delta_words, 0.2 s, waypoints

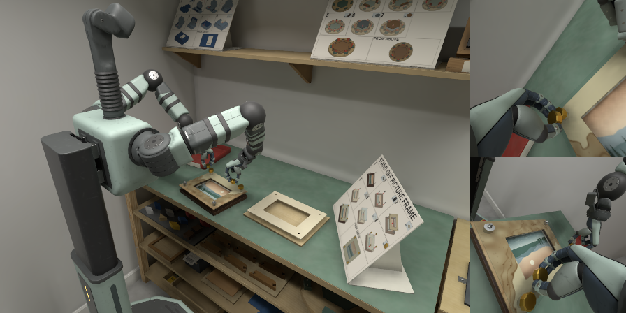R -11 659 1129, 0 100 0, -85 0 52, 20, tips 13 22 104, 20 54 105, 5 54 105, -9 37 47. L -137 658 1274, -1 100 1, -68 0 -73, 19, tips 12 -23 104, 20 -55 105, 5 -55 104, -9 -36 47. Base. Camera 1617, 0 43 90, 100 1 0

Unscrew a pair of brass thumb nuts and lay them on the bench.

R right 24 away 29 cw 20 close 15t501511497i499494498m500496498r500499501 L right 30 down 1 away 27 cw 5 close 15t501488496i499506498m500507497r500500500 B500500500
